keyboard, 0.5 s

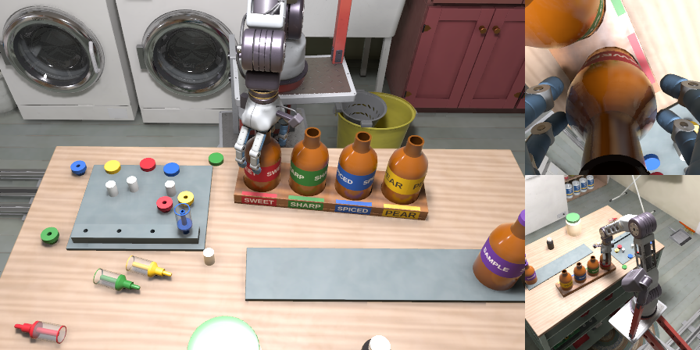R 7 741 766, 0 100 -3, -54 -2 -84, 86, tips 19 -51 147, 18 51 146, -18 51 147, -18 -52 146. Base. Camera 862, 1 73 68, 100 -1 0

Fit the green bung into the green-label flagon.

> a10 r85 s3 x1 thumb 0 2 0 index 0 -2 0 middle 0 -1 0 ring 0 1 0
